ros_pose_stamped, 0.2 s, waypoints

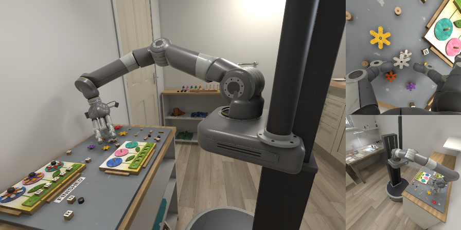R 651 151 53, -29 -6 -96, -77 61 19, 47, tips 0 -36 158, 30 125 157, 0 34 160, -30 125 157. Base. Camera -38 593 401, 52 -79 -32, -84 -54 -5
pose: {position: {x: 0.6509, y: 0.1507, z: 0.0531}, orientation: {x: 0.440, y: -0.886, z: -0.039, w: 0.142}}
gripper: {position: 0.0470}
thumb: {thumb_x: 0.0000, thumb_y: -0.0363, thumb_z: 0.1585}
index: {index_x: 0.0303, index_y: 0.1249, index_z: 0.1565}
middle: {middle_x: 0.0000, middle_y: 0.0340, middle_z: 0.1596}
ring: {ring_x: -0.0303, ring_y: 0.1247, ring_z: 0.1567}
base: {forward: 0.0000, left: 0.0000, turn_left: 0.000}

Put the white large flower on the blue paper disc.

pose: {position: {x: 0.6512, y: 0.1507, z: 0.0322}, orientation: {x: 0.439, y: -0.887, z: -0.037, w: 0.140}}
thumb: {thumb_x: 0.0000, thumb_y: -0.0359, thumb_z: 0.1583}
index: {index_x: 0.0303, index_y: 0.1245, index_z: 0.1568}
middle: {middle_x: 0.0000, middle_y: 0.0339, middle_z: 0.1600}
ring: {ring_x: -0.0303, ring_y: 0.1244, ring_z: 0.1567}
base: {forward: 0.0001, left: 0.0000, turn_left: 0.000}
